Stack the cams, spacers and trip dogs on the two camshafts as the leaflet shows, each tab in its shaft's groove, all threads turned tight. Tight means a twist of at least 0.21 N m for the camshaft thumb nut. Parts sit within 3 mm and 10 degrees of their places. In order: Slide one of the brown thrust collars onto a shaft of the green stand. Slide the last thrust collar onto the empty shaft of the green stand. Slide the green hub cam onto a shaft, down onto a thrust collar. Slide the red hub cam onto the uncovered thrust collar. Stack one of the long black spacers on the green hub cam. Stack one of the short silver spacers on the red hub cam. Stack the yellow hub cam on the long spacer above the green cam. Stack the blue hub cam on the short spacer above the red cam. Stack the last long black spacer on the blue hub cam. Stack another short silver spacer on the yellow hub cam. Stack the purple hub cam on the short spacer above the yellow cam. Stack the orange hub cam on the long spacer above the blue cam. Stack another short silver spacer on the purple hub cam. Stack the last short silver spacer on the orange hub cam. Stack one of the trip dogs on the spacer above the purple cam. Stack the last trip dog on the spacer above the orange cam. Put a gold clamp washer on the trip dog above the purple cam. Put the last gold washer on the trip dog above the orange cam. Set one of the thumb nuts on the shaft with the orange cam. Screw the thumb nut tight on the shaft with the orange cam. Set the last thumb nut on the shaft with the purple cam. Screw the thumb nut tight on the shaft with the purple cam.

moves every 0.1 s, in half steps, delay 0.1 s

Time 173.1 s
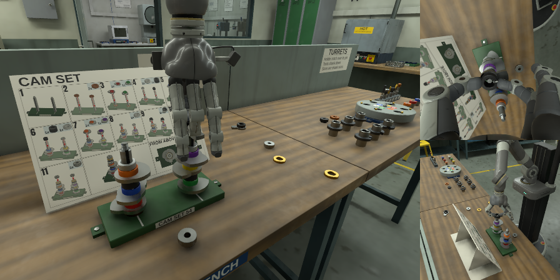C526 R490547362501600500525500403028t500473657i530595676m500524659r470595676e582443361

R500518500
R500518500
R500516500
R502512499
R502508499
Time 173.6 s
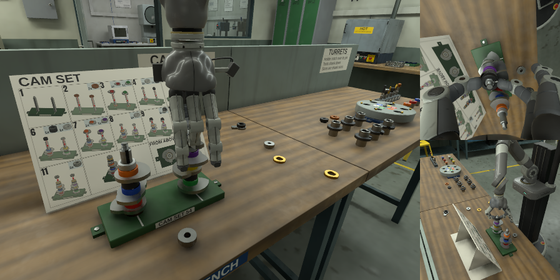C526 R490552362501600500526500403028t500473657i530595676m500524659r470595676e580444363

R501504502
hold
R500498500
hold
R500500500t500510495m500483492
Rt500504499m500494498
R500500500t500499500m500501500
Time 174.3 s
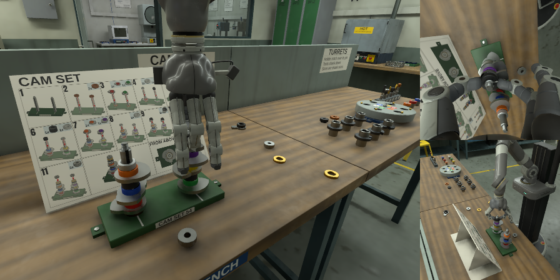C526 R490553362501600500526500403028t500473657i530595676m500524659r470595676e580445363

Rt500498500m500501500
Rt500497500m500502500
R502498499t500496500m500503500
R502496499t500493500i500514493m500507500r500514493
R500496500t500495500i500517491r500520489
R501494502t500497500i500517490m500504500r500520488
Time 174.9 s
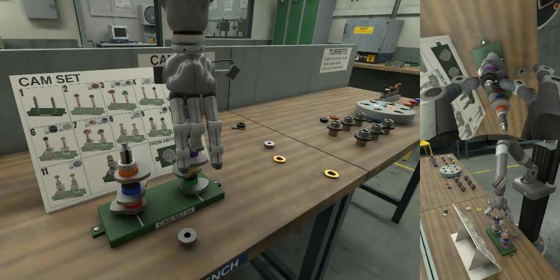C526 R490552362501600500525500403044t500465658i530608669m500532660r470610668e580444363

R511488509i500516489m500501500r500515489
R525480522500502500500i500513490r500510492
R550480544500514500500i500509493r500507494
R572486562498528501500t500501500i500505496
R586492573498538501500
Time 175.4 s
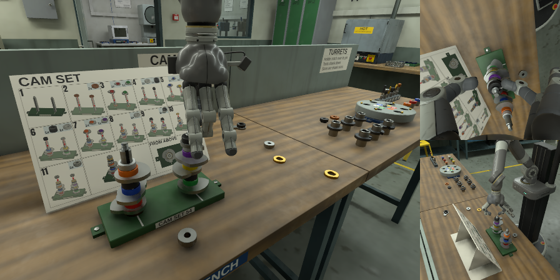C526 R501548371501600500515500401045t500465657i530624658m500533660r470623658e590439362

R591496576500546500500e564476492
R588498574500552500500r500501499e558478491
R586500575500554500500
R583502578499558498500
R578506582499560498500
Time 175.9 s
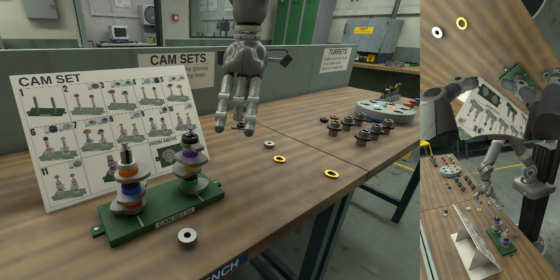C526 R525548393500600499465499406044t500465657i530625657m500533660r470625657e605433359

R567512589500562500500
R555518595500562500500
R537526600500564500500
R522532604500564500500
R508538606502562499500
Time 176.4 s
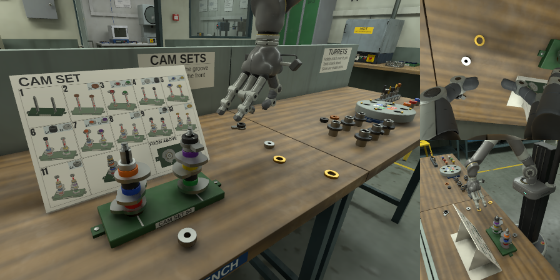C526 R538554420499600498417498444044t500465657i530625657m500533660r470625657e607438367

R499542604502560499500
R491544605502558499500
R489544605502556499500e470568561
R489544607502552501500
R489546607502548501500
